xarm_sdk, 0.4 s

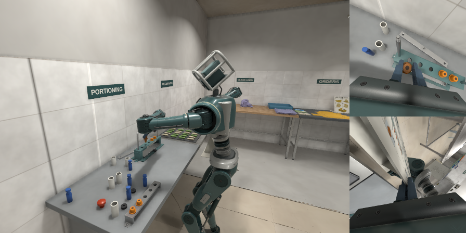R 108 -409 188, -40 61 -68, -87 -1 50, 2. L 513 89 184, 56 13 -82, 20 -98 -1, 23. Base. Camera -145 1074 638, 38 -89 -25, -92 -39 1
right.set_servo_cartesian([108.1, -408.6, 187.5, 143.8, 32.3, -110.8])
right.set_gripper_position(19)
left.set_servo_cartesian([513.5, 89.4, 183.6, -179.3, -34.8, 11.4])
left.set_gripper_position(180)
base.move(0.0, 0.0, 0.0)

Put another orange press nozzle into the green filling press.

right.set_servo_cartesian([108.1, -408.7, 187.8, 143.6, 32.2, -110.9])
right.set_gripper_position(2)
left.set_servo_cartesian([550.7, 0.1, 166.2, -179.6, -34.9, -5.0])
left.set_gripper_position(142)
